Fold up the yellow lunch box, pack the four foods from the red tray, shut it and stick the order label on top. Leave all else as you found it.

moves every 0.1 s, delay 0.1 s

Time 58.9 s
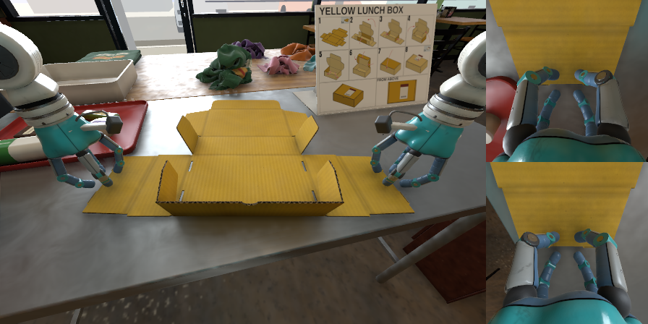C542 R580568317490599500570508571035t500476623i524500623m500524623r476500623e632481273 L435568316511599500571493429036t500525624i524500623m500475623r476500623e388465283 E500542

hold
R496502499 L504502499
R491502499r499500501 L509502499
R489502499 L511502499t500500499
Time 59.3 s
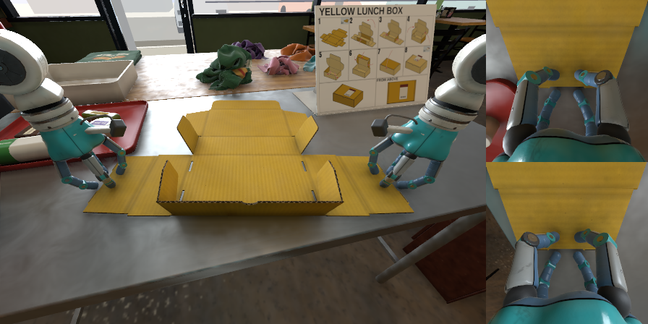C542 R578569317490599500570507571035t500476623i524500623m500524623r476500623e631482274 L437568317510599501571493429035t500524623i524500623m500476623r476500623e389465284 E500542

Li501500500
Ri501500501m500501501
Rr499500501
Ri502500501m500501501 Lt500500501r499500501
R495500499 L505500499m500499501
R494497499 L505498499i502500501
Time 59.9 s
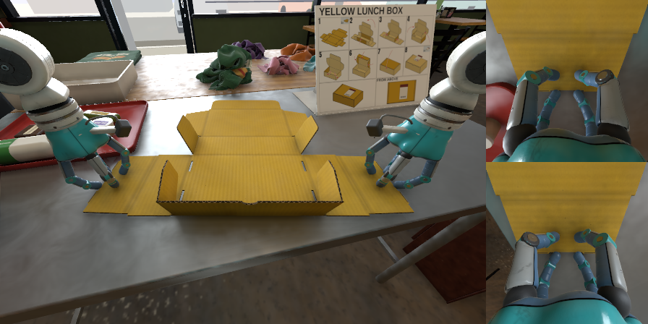C542 R578568317491600500570506571036t500476623i524500623m500525623r475500623e630482274 L438568317509600500571494430035t500524623i524500623m500475623r475500623e390465285 E500542

R494495499m500501501r499500501 L505496499i501500501
R495495499 L505496499
R496494499i499500500 L505495500i499500500
R496494499m500497499r503500499 L504494500m500502499r503500499
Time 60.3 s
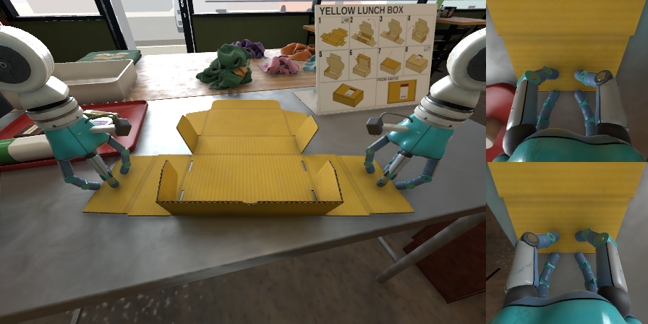C542 R577567317491600500570507571039t500476623i525500624m500528625r472500625e631481274 L438567316510600500571493430039t500524623i525500624m500472624r472500624e390465284 E500542

R496493500r504500499 L504493500m500503499
R496493500m500495498r505500498 L504493499m500504499r505500499
R495490499500500502500 L506490499m500505499
R493484499500500503500m500494498r506500498 L508484499500500497500m500506498r506500498
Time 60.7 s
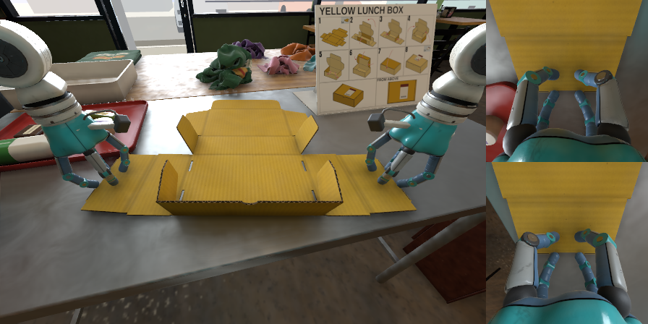C542 R577565317490600500570507571039t500476623i524500624m500528624r472500624e631480274 L438565316510600500571493430039t500524623i525500624m500472624r472500624e390463284 E500542

R489479499501500505500m500493498r507500498 L512478500500500495500
R483476499501500507500 L516476500500501493500m500507498r507500498
R477477499500500509500m500492497r508500497 L522476500500501491500m500508498r508500498
R471478499500499512500m500491497r509500497 L529478500501501488500m500509497r509500497
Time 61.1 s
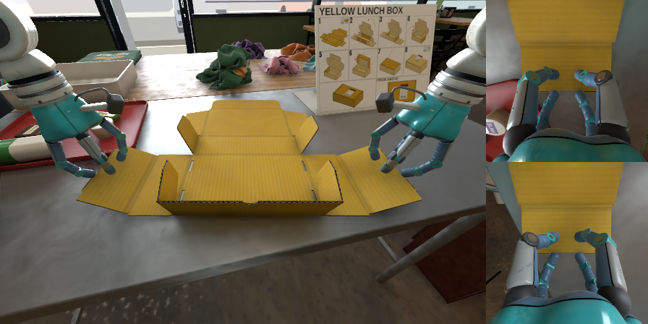C542 R573556318484599500570511570039t500476623i524500624m500528624r471500624e633476273 L442556317516599500570488430039t500524623i525500624m500472624r472500624e387459282 E500542

R465485499500499515500r510500497 L535484500500501485500r510500497
R462494499499499516500m500490497r511500497 L539493500500501484500m500510497r511500497
R479501499499500514500m500490498r510500498 L523501499500501486500m500510498
R510503499499500510500r505500500 L491504498499500490500m500507500r506500500
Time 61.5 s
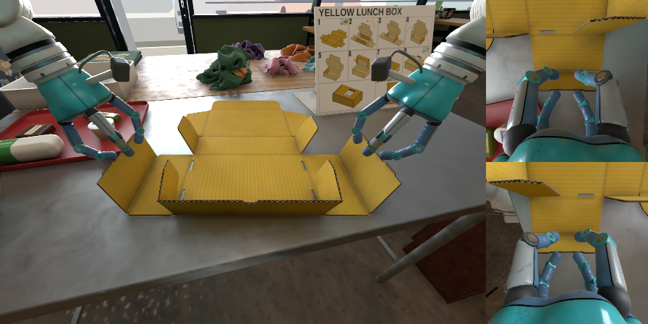C542 R561550318465594501566524571029t500476623i524500624m500518619r482500619e633478273 L454550317534594501566476429030t500524624i525500624m500481620r482500620e385460281 E500542

R531503498500500508500m500500502r500500502 L468505497499500492500m500501502r500500502e474508477
R537506497500500507500m500503503r497500503 L461507497499500493500m500498503r497500503e475510476
R530506499500500505500m500505503r495500503 L470506498500500495500m500496502r495500502e483509482
R515503500m500506502r494500502 L485503499m500494502r494500502e492504491
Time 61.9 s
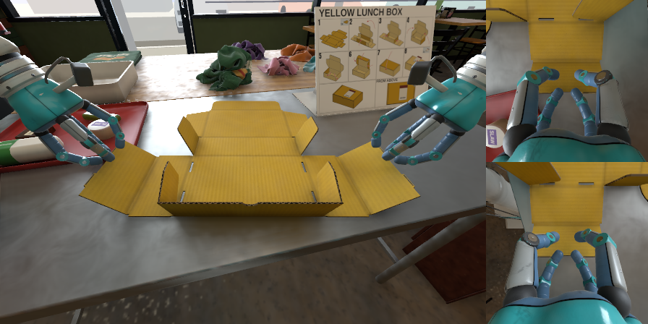C542 R575553317456590500564531571030t500476623i524500624m500519622r481500622e640478264 L441553316543590500564469429030t500524624i525500624m500481622r481500622e376464272 E500542

Rr495500501
Lm500496501r496500501
Rm500502500
R501503499 L500503499
R501509500 L500509500
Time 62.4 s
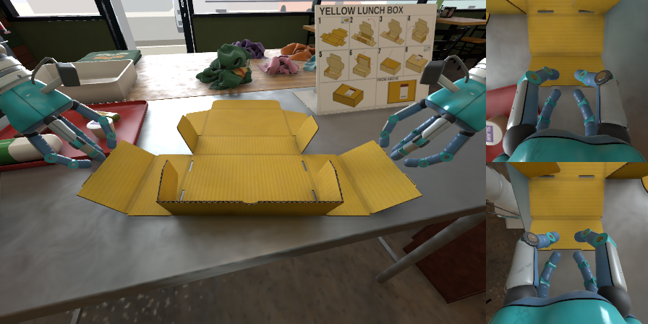C542 R575552317456590500563531571035t500476623i524500624m500524623r476500623e640478264 L440553316544590500564469429035t500524624i525500624m500476623r476500623e376464271 E500542

R502514500 L499513500
R502515500 L498515500
R496514500 L504514499
R485513500 L515512499500500499500
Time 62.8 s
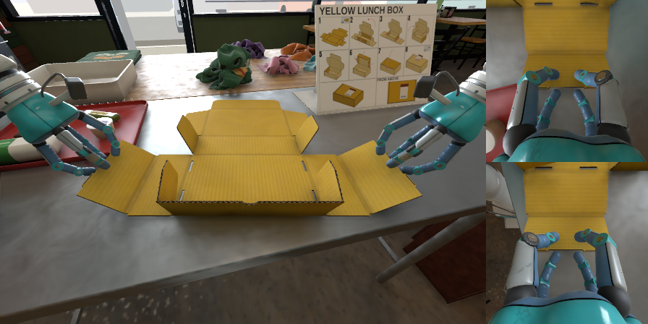C542 R576559317456590500563531571036t500476623i524500624m500524623r476500623e638482264 L439559317544590500564469429035t500524624i525500624m500476623r476500623e377468273 E500542

R478511500500500501500 L522512499
R476511499 L524512499500500499500
R477504499e490504511 L523503500
R479489499501500499500 L521489499500500501500
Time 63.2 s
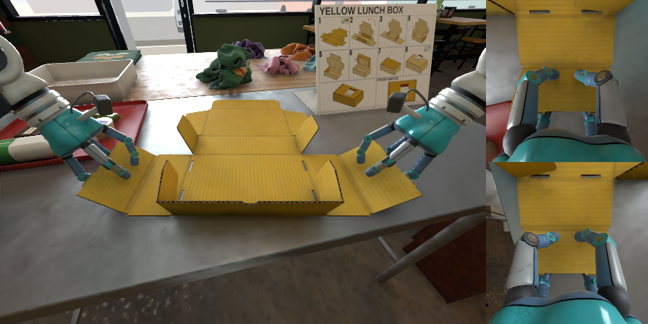C542 R567564317455589499563532571036t500476623i524500624m500525623r476500623e634486269 L449564316545589500563468429035t500524624i525500624m500476623r476500623e382472278 E500542

R479479499501500496500 L521480499501500504500
R480477499500500493500e495493509 L521477500501500507500e519475516
R479476499500500491500e487486518 L521476500500500509500m500500499e523473517
R479476499500500491500 L521475499500500509500e523475515
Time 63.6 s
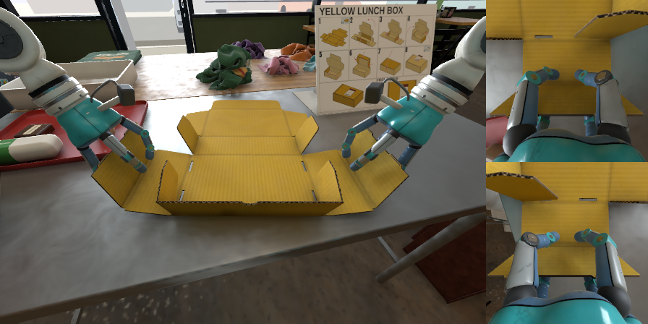C542 R559556317462593500566527571037t500476623i524500624m500526623r475500623e630481275 L457556317538593500566474429036t500524624i525500624m500475624r475500624e389462284 E500542

R477476499500499492500 L523476499500500508500m500501499r502500499
R477479499499500494500m500498500 L524479499500500505500m500502499
R474482499499500497500 L526481499500500503500
R473485499500500498500i500500499r502500499 L528485499500500502500r504500499
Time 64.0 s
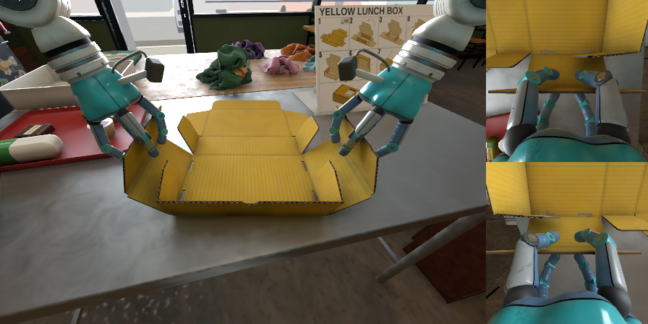C542 R550547318473596500568519570037t500476623i524500624m500526623r474500623e623476282 L466547317527596500568481429037t500524624i525500624m500474623r473500623e398455289 E500542

R472490499m500497499 L529490500m500503500
R470494499r503500499 L530493500i500500499
R476497499 L523497499m500503500r505500499
R488499499r503500500 L512499499m500503500
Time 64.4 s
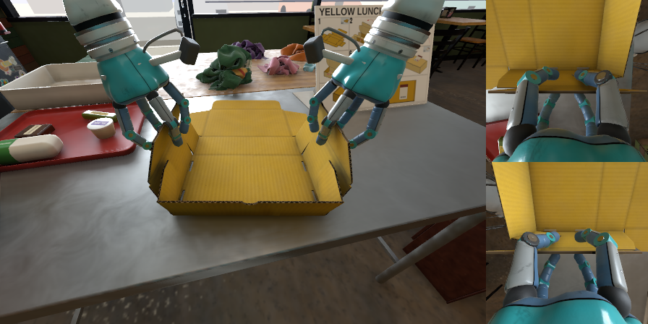C542 R538543318475597500568518571037t500476623i525500623m500526623r475500623e615476288 L477543317525597500568482429037t500524624i525500623m500474623r474500623e407453293 E500542

Rm500496499 Lm500503500
Lt500500499
R511501499500500500500 L489502500500500500500m500504499
R531505499500500499500 L469505500500500501500r504500499e480499491
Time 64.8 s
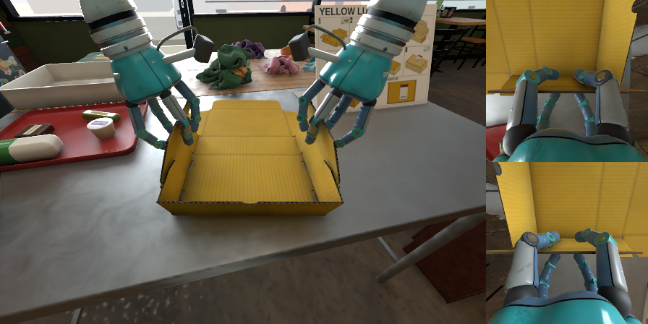C542 R537543318474597500568518571036t500475623i525500623m500525623r475500623e616476287 L479543316526597500568482429036t500524623i525500623m500475624r475500623e406453293 E500542

R545509499500500498500i500500501 L455509499499500502500e473499487
R547513499499500497500m500498500r502500500 L453513498499500503500
R539503499499500495500m500500501r499500500 L461503498500500505500m500499500r499500500
R528483499500500493500m500502501 L472483499500500507500t500500501m500498501r498500501
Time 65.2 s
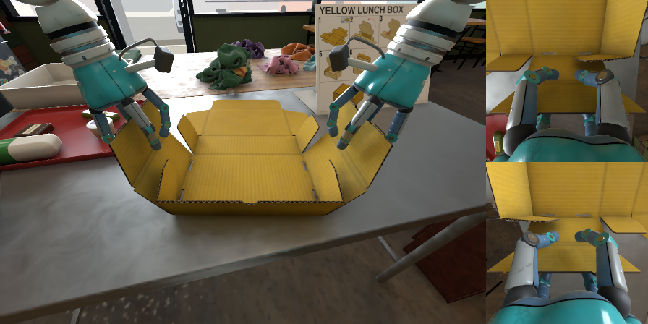C542 R557546317480598500569515571034t500475623i525500624m500522623r477500623e626474280 L459547316521598500569485430033t500524623i525500623m500478623r478500622e396452287 E500542

R516469503501500492500t500499500m500503500r498500500 L484468504500500508500t500501501m500497501r497500501
R508466510500500492500m500502500r498500500 L493465510500500508500
R500474522500500493500e484485514 L500474522500500507500
R493486536500500494500e475492520 L506487535500500506500m500499500r499500500
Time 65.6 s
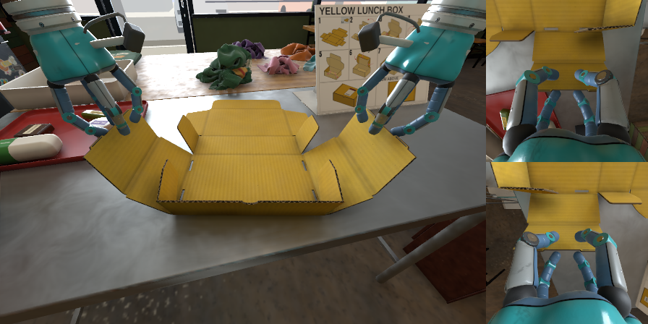C542 R561534323490600500570507571037t500475623i525500624m500525623r475500623e624466282 L454534322510600500570493429036t500525623i525500623m500476623r476500623e397445286 E500542

R490496543500500494500i501500500m500501500r499500500 L510497544500500506500i501500501m500499500r498500500
R488502546500500495500 L512502546500500505500r499500500
R487506541499500500500t500499500r499500500 L513506540499500500500t500501500m500499500r499500500
R486511531499499506500m500501500 L514512530498500494500
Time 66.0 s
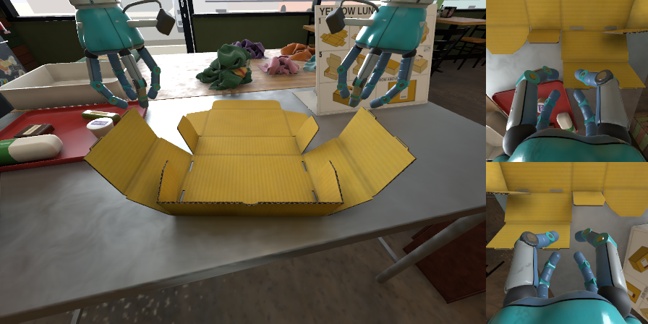C542 R557535339496600499571503571038t500474623i525500624m500525623r474500623e609468291 L459535338504600499571497429037t500525623i526500623m500475623r474500623e410452293 E500542

R485517521498499513500i501500499m500501500 L515518520497501487500m500499500r499500500
R484523511496500519500 L516523511496501481500
R488520505497500518500 L511520505497500483500
R494510501499500510500 L505510501499500491500
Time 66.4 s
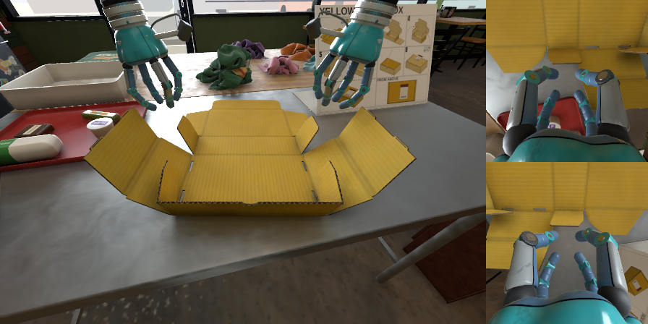C542 R550544347475597494567522570039t500474623i526500623m500526623r474500623e604479292 L466544346525597493567478429039t500526624i526500624m500474624r474500623e411466295 E500542

hold
hold
hold
hold
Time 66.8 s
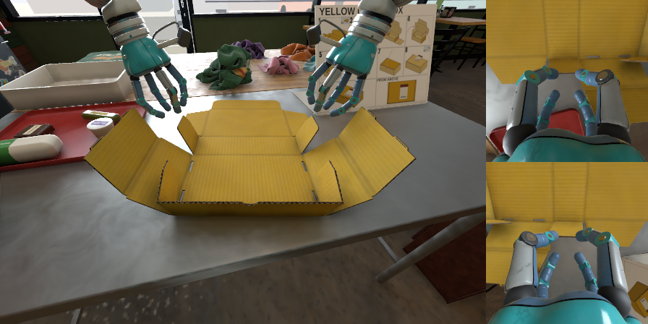C542 R549545348470595493566526571039t500474623i526500623m500526623r474500623e605480292 L467545347529595493566475429039t500526624i526500624m500474624r474500623e411467295 E500542

R498509499498499500500 L504509499498500500500
R496518498497499501500t500502500i498500500m500498500r502500500 L507518499497501500500t500498499i498500499m500502499r502500499
R495518498497499501500t500504499i496500499m500495499r505500499 L507518499497501501500t500498500m500502500r502500500
R496513499t500504500i498500500m500497500r503500500 L505513499t500496500i496500500m500504500r504500500
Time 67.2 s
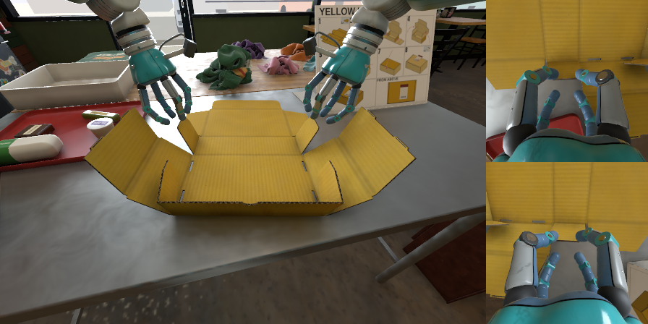C542 R548551347469595489565529570037t500475623i525500623m500525623r475500623e601484293 L469551346529595489566472430037t500525623i525500623m500475623r475500623e416472296 E500542

R496511499t500504498i495500498m500494498r506500498 L504511499499501500500t500496499i493500498m500507498r506500498
R496511499499500499500t500510496i486500495m500486494r514500494 L503511499t500497500i498500500m500503500r503500500
R496511500t500503501i497500501m500497501r503500501 L504511499t500496498i495500498m500506498r506500498
R496509500t500500502i499500502 L504510500500500500500t500490496i488500495m500513495r513500495
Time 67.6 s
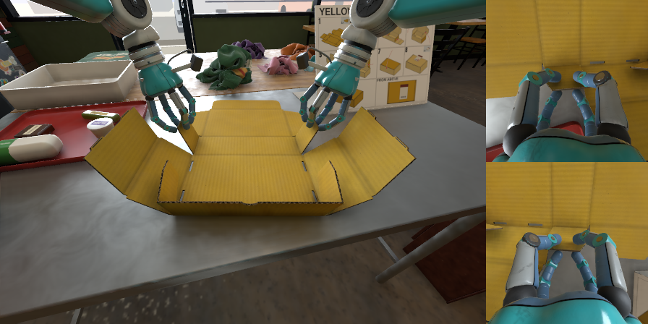C542 R546557347470595488565530570019t500483621i516500620m500515620r485500620e597487293 L471556346529595488565472429028t500521623i521500622m500479623r479500622e419477296 E500542

R498505499t500502499i497500499m500496499r504500499 L502506499t500498499i498500499m500502499r502500499
Rt500499500i502500501m500502501r497500501 Lt500495498i492500497m500508497r508500497
Lt500503502i503500502m500497502r497500502
Rt500501502i500500502m500500502r500500502 Lt500497499i495500498m500506498r505500498
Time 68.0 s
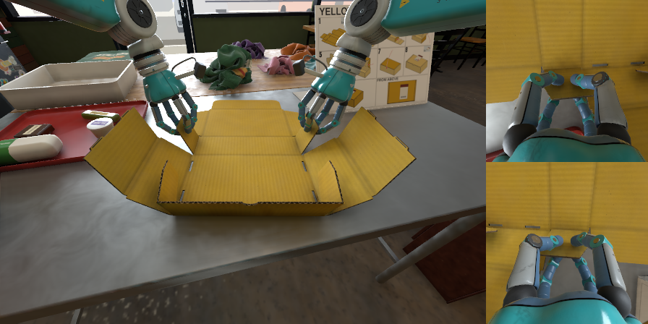C542 R545558347470595488565530570023t500481622i519500622m500518623r482500623e596488293 L471558346529595488565471430016t500516621i514500620m500486620r486500620e420478297 E500542

Ri498500501m500497501r503500501 Lt500500502i502500503m500499503r498500503
Rt500504500i496500500 Lt500499502i501500503r499500503
Rt500505500i495500500m500495500r505500500 Lt500500502i502500503m500499503r499500503
Rt500505500i495500500m500495500r505500500 Lt500497501i498500501m500502501r502500501
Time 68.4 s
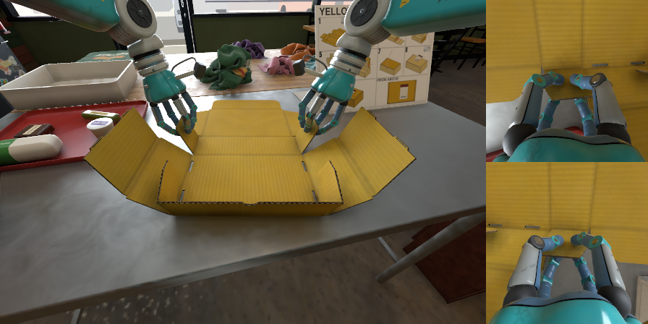C542 R545558347470595488565530570016t500485623i516500623m500514623r485500623e596488293 L471558346529595488565471430016t500515623i515500623m500486623r485500623e420478297 E500542

Rt500504500i496500500m500495500r505500500 Lt500496500i496500500m500504500r504500500
Rt500505500i495500500m500494500r506500500 Lt500495500i496500500m500505500r505500500
Rt500505500i495500500m500494500r506500500 Lt500495500i496500500m500505500r505500500
Rt500505500i495500500m500494500r506500500 Lt500495500i495500500m500505500r505500500
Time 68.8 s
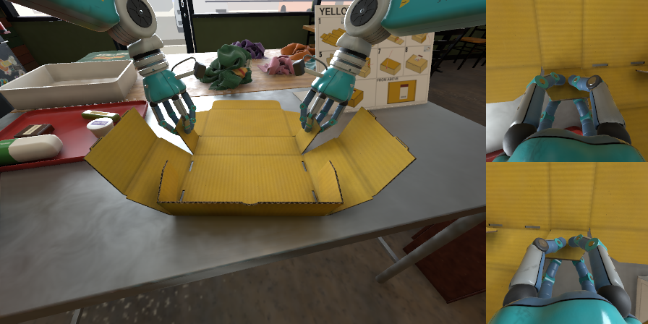C542 R545558347470595488565530570007t500490624i511500623m500510624r490500624e596488293 L471558347529595488565471430007t500511623i512500623m500490623r489500623e420478297 E500542

Rt500501500i498500500m500497499r502500499 Lt500501500i495500500m500501500r505500500
Rt500511493i485500490m500483489r517500489 Lt500498499i498500499m500503499r502500499
Rt500520485i472500478m500471476r529500476 Lt500488493i484500490m500518489r517500489
Rt500527478i465500468m500464465r536500466 Lt500478486i472500478m500530477r528500477
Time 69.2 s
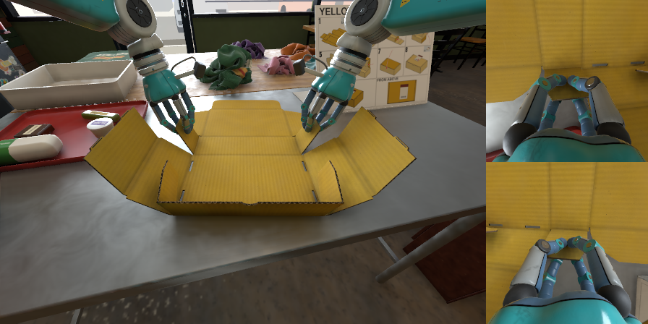C542 R545558347470595488565530570002t500492623i508500622m500507623r493500623e596488293 L471558347529595488565471430005t500510623i510500623m500491624r491500623e420478296 E500542

Rt500525480i467500470m500465467r534500468 Lt500474480i466500469m500536467r534500468
Rt500524481m500466468r534500469 Li467500470m500534468r533500470
hold
Lt500477482m500533469r532500471
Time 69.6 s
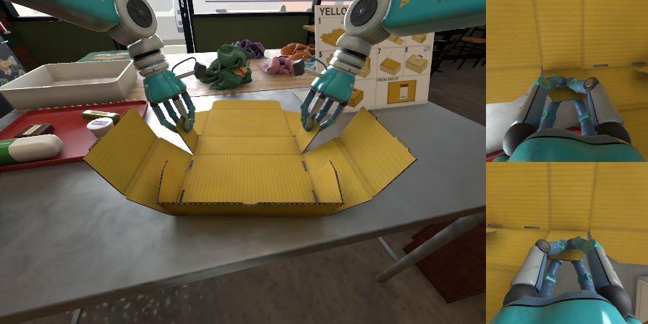C542 R545558347470595488565530570000t500493622i508500622m500507623r493500622e596488293 L471558347529595488565471430000t500507622i508500622m500493622r493500622e420478296 E500542

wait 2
R495496498502500491500 L504496498502500508500
R490494496504500482500 L508494497504499516500
R489493494508501480500 L511493494508499519500e523473506
R490494491512502482500 L510494492512499518500
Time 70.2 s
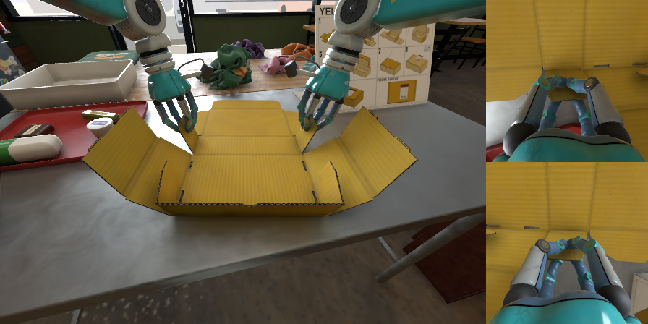C542 R543557347486599492569515571000t500493622i508500622m500507623r493500622e592483296 L473557346514599492569484429000t500507622i508500622m500493622r493500622e426471298 E500542

R493494489516502485500 L508494490516498514500
R495495487518502490500 L506494488519498510500
R497496485520502494500 L504495486521498506500
R499497484522501497500 L503495485522498503500
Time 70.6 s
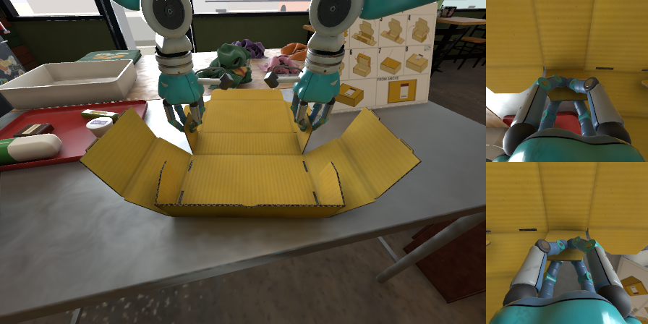C542 R540555343505598517571484568000t500493622i508500622m500507623r493500622e595476296 L476555342495598517571516431000t500507622i508500622m500493622r493500622e432457299 E500542

R499498484522501498500 L501497484522499501500
R499500483522500499500t500522483r533500470 L500499483523499501500
R500502484522500500500 L501500484523499500500
R501504484523501500500 L501501486524500499500
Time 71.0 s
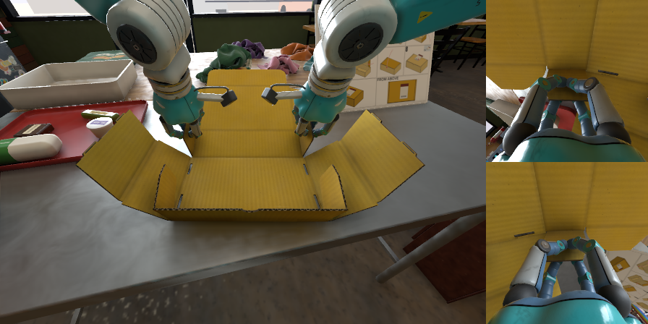C542 R540554337507587548571461559000t500493622i508500622m500507623r493500622e600477295 L476555336492587548570539441000t500507622i508500622m500493622r493500622e437451298 E500542

R501507484523501500500 L501503485524500499500
R500508485520500500500 L501505486521499499500
R500508491512500500500 L502504491513499499500
R501507497504501500500t500523482r534500469
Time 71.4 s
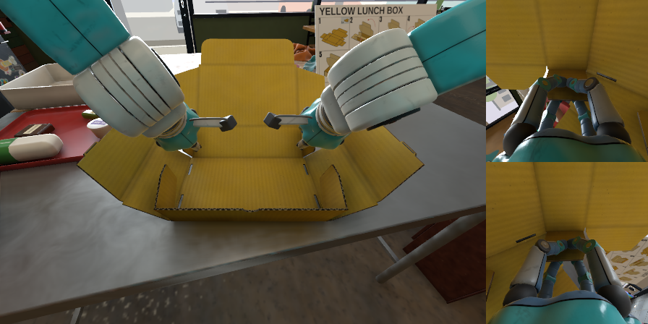C542 R540554332506567574571445544000t500493622i508500622m500507623r493500622e600484294 L476555331493567574571555456000t500507622i508500622m500493622r493500622e440459299 E500542

L501503500501500500500
R501506501
hold
hold
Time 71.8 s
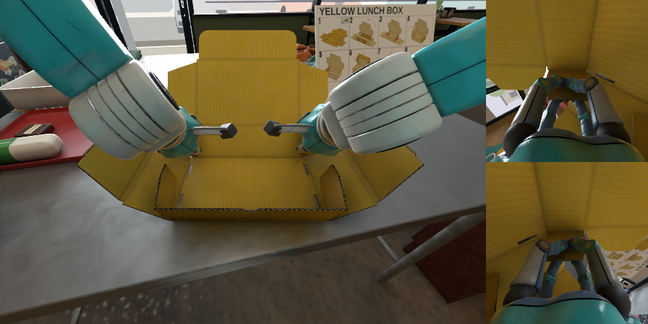C542 R540554332507566575571444543000t500493622i508500622m500507623r493500622e600484294 L476555331493566575571556457000t500507622i508500622m500493622r493500622e440460299 E500542

R501509496493501501500t500520486i471500476m500469474r530500475 L501505496494499499500t500481487i471500475m500530474r528500477
R501512492487501502500t500518488i474500480m500472478r527500479 L501508492488499498500t500483489i474500479m500527478r525500481
R502514490483501502500t500516489i476500482m500475480r525500481 L500510490484499497500t500485491i476500482m500525481r523500484
R502515491481501502500t500515490i478500484m500476482r523500483 L499512491481499497500t500486491i478500484m500524483r521500485
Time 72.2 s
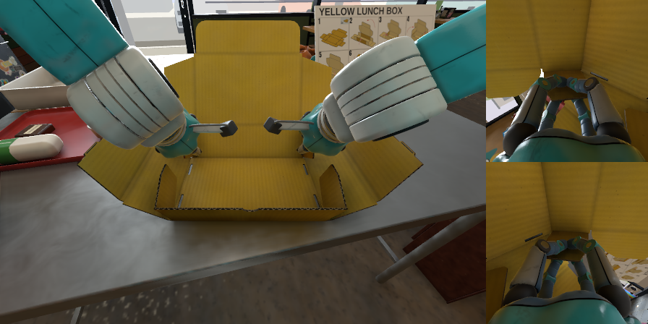C542 R539555329506575566573452549001t500493622i508500622m500507623r493500623e601482294 L476556328494575566573549451001t500507622i508500622m500493622r493500622e438457300 E500542

R502516494480502502500t500514491i479500486m500478484r522500484 L499513493480499498500t500487491i479499485m500522484r520499486
R503516496479502502500i480500487m500479485r521500485 L499513495479499498500t500486491i481500487m500521485
R503515498479501502500t500513492i481500488m500479486r520500486 L499512497479499498500t500487492i481500488m500520486r519500487
R503514500480501502500m500480487 L499511499480499498500i482500489m500520487
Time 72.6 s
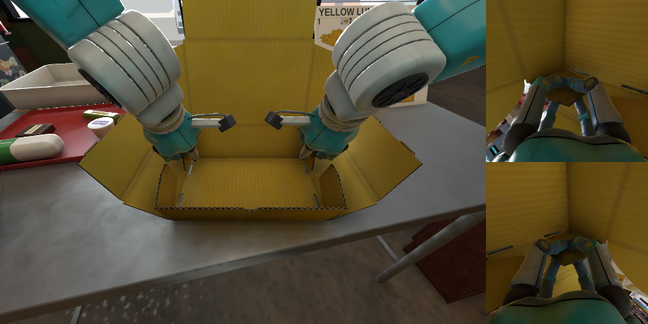C542 R539558325504590544574468559001t500492622i508500622m500507622r493500622e602479294 L476559325496590543574532441001t500507622i508500621m500493622r493500622e435453299 E500542

R502514501480501502500r520500487 L499512500481499497500e490508501
R502513502481501502500i482500489r519500487 L499511500482499497500t500488492i483500489m500519488r518500488e488511501
R501511502488500501500 L499508501487500498500e495509501
hold
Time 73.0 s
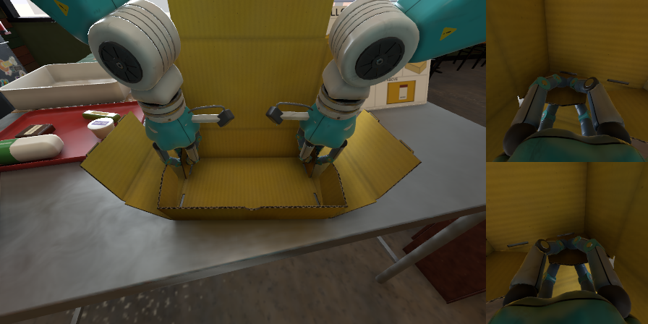C542 R540561324502597523575484564001t500492622i508500622m500507622r493500623e602479294 L476562323498597522575516436001t500508622i508500621m500493622r493500622e432454299 E500542

Rt500512492m500481488
R501505500498501500500
L500503501t500491495i487500493m500514492r514500492
Lt500497499i495500498m500505498r505500498
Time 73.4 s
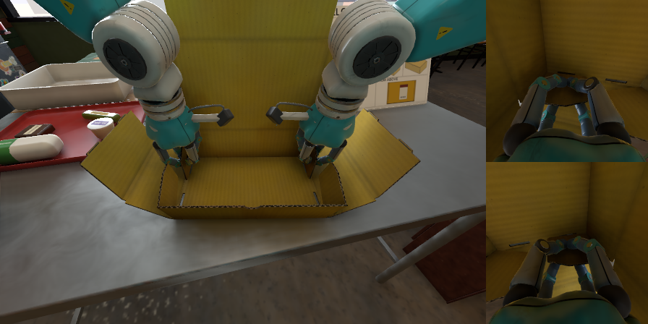C542 R540562324501597523575484564001t500492622i508500622m500507622r493500623e602479294 L476562323499598522575515436001t500508622i508500621m500493622r493500622e431455299 E500542

Lt500501500i501500500m500499500r499500500
Lt500502500i502500500m500498500r498500500
Lt500503500i504500500m500497500r497500500
Lt500504500i505500500m500496500r496500500
